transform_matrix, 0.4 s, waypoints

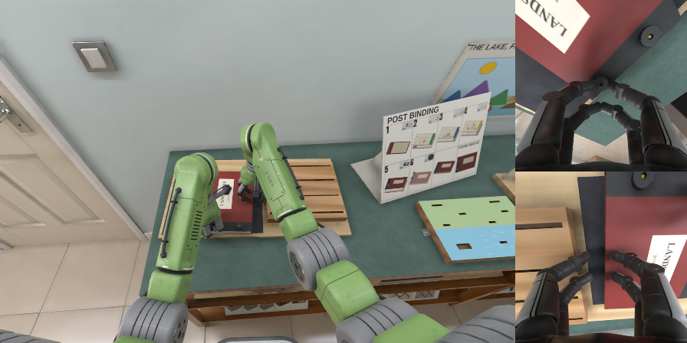R 564 -3 50, 0 4 -100, 2 100 4, 28, tips 18 -22 147, 18 22 146, -18 22 146, -18 -22 146. L 448 141 53, -5 6 -100, -78 -63 0, 15, tips 19 15 145, 18 -15 145, -18 -5 142, -18 5 142. Base. Camera 109 0 731, 63 -2 -77, -2 -100 0
right matrix: -1.000 0.024 0.002 0.564 0.024 0.999 0.043 -0.003 -0.001 0.043 -0.999 0.050; gripper: 0.028; thumb: 0.018 -0.022 0.147; index: 0.018 0.022 0.146; middle: -0.018 0.022 0.146; ring: -0.018 -0.022 0.146
left matrix: 0.628 -0.776 -0.050 0.448 -0.774 -0.630 0.056 0.141 -0.075 0.003 -0.997 0.053; gripper: 0.015; thumb: 0.019 0.015 0.145; index: 0.018 -0.015 0.145; middle: -0.018 -0.005 0.142; ring: -0.018 0.005 0.142
base: 0.000 0.000 0.000

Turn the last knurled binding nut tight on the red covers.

right matrix: -0.999 0.036 -0.006 0.563 0.035 0.999 0.037 -0.005 0.007 0.037 -0.999 0.047; gripper: 0.029; thumb: 0.018 -0.021 0.146; index: 0.018 0.024 0.147; middle: -0.018 0.023 0.148; ring: -0.018 -0.021 0.147
left matrix: -0.118 -0.993 0.008 0.462 -0.990 0.119 0.074 0.143 -0.074 0.001 -0.997 0.053; gripper: 0.000; thumb: 0.019 -0.003 0.138; index: 0.018 0.010 0.133; middle: -0.018 0.012 0.134; ring: -0.018 -0.012 0.134
base: 0.001 0.000 0.000
